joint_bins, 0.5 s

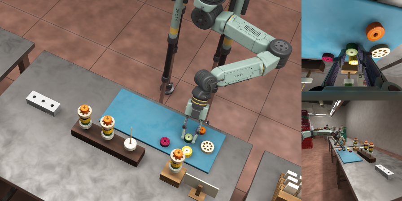R joints -67 91 88 122 111 72 127, 756 28 42, 50 -5 -86, 11 99 0, 32. Torso joints 618. Base. Camera 1695 -49 1457, -60 -6 -80, -20 98 8

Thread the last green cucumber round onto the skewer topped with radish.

147 142 105 116 105 142 131 63 128 128 128 128
